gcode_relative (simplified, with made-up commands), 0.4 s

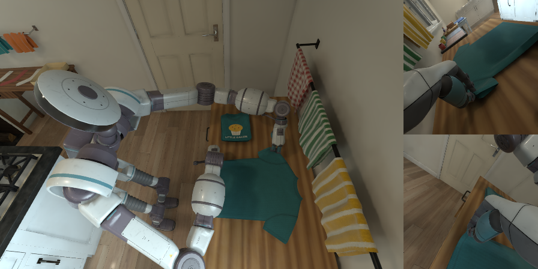R 511 139 827, -1 0 -100, -1 100 0, 0, tips 19 54 151, 26 68 154, 5 68 153. L 871 225 839, 1 0 -100, 0 100 0, 0, tips 21 -53 151, 32 -68 154, 6 -66 152. Base. Camera 610 -421 1886, -14 57 -81, 99 8 -12

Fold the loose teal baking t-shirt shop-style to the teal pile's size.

T1 G91 G1 X-0.1 Y-1.3 Z1.2 A0.4 B0.3 C0.0 S0.0
T2 G91 G1 X-0.1 Y-1.6 Z3.7
T2 M100 (middle) 0.0 1.6 -0.1
